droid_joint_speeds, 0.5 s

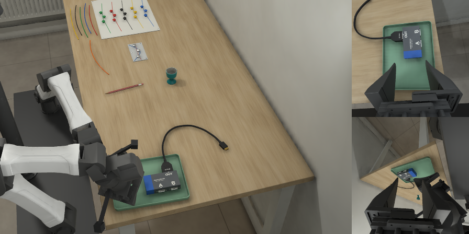R joints -10 -30 126 66 65 -59, 255 -297 983, 35 37 -86, -79 61 -6, 60. L joints 74 43 75 53 122 -112, 318 -135 901, 55 2 -84, -3 -100 -5, 75. Camera 203 -1055 2068, 19 68 -70, 96 -27 0

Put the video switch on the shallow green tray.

done
